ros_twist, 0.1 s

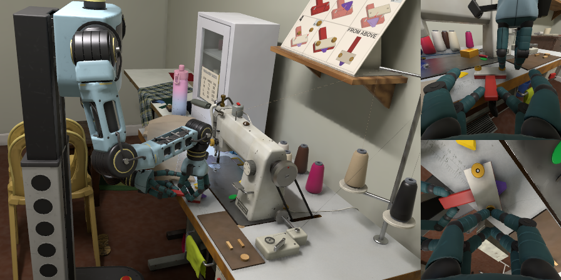R 356 -110 35, -2 -3 -100, 86 -51 0, 1, tips 19 -9 129, 19 8 129, -19 4 130, -19 -5 130. L 302 -43 25, 95 -29 -8, -30 -96 0, 112, tips 19 70 129, 19 -59 132, -19 -17 131, -19 18 131. Base. Camera 178 -1288 738, 17 90 -39, 99 -15 8

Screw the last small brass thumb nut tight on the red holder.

right_twist: {linear: {x: -0.008, y: 0.009, z: 0.000}, angular: {x: 0.01, y: -0.01, z: -1.28}}
right_gripper: {position: 0.000}
right_thumb: {thumb_x: 0.000, thumb_y: 0.000, thumb_z: 0.000}
right_index: {index_x: 0.000, index_y: 0.000, index_z: 0.000}
right_middle: {middle_x: 0.000, middle_y: 0.000, middle_z: 0.000}
right_ring: {ring_x: 0.000, ring_y: 0.000, ring_z: 0.000}
left_twist: {linear: {x: 0.000, y: 0.000, z: 0.000}, angular: {x: 0.00, y: 0.00, z: 0.00}}
left_gripper: {position: 0.111}
left_thumb: {thumb_x: 0.000, thumb_y: 0.000, thumb_z: 0.000}
left_index: {index_x: 0.000, index_y: 0.000, index_z: 0.000}
left_middle: {middle_x: 0.000, middle_y: 0.000, middle_z: 0.000}
left_ring: {ring_x: 0.000, ring_y: 0.000, ring_z: 0.000}
cmd_vel: {linear: {x: 0.000, y: 0.000}, angular: {z: 0.00}}
